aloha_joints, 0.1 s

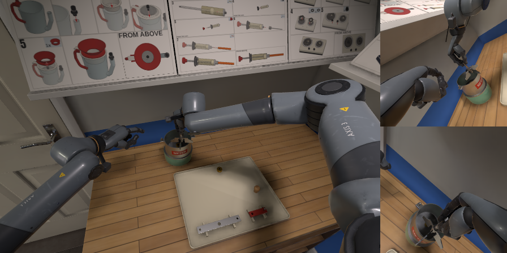R joints 78 60 -96 95 51 -45 74, 699 -177 222, -1 1 -100, 100 2 -1, 0, tips 17 39 123, 24 57 125, 6 49 123, -14 43 56. L joints 34 42 -44 104 44 -34 10, 655 29 248, 31 -30 -90, -63 65 -43, 0, tips 35 -77 94, 29 -110 121, 6 -40 65, -13 -37 60. Torso joints 836. Base. Camera 149 -28 740, 71 -25 -66, -33 -94 0
[0.594, 0.725, -0.761, 1.812, 0.761, -0.600, 0.178, 0.00, 0.035, -0.077, 0.094, 0.029, -0.110, 0.121, 0.006, -0.040, 0.065, -0.013, -0.037, 0.060, 1.365, 1.043, -1.672, 1.665, 0.890, -0.777, 1.296, 0.00, 0.017, 0.039, 0.123, 0.024, 0.057, 0.125, 0.006, 0.049, 0.123, -0.014, 0.043, 0.056, 0.836, 0.000, 0.000, 0.000]

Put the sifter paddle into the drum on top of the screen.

[0.592, 0.725, -0.761, 1.815, 0.759, -0.600, 0.179, 0.00, 0.035, -0.077, 0.094, 0.030, -0.110, 0.121, 0.006, -0.040, 0.065, -0.013, -0.037, 0.060, 1.374, 0.965, -1.669, 1.522, 0.959, -0.726, 1.206, 0.00, 0.020, 0.051, 0.119, 0.023, 0.045, 0.121, 0.006, 0.048, 0.122, -0.013, 0.043, 0.056, 0.837, 0.000, 0.000, 0.000]
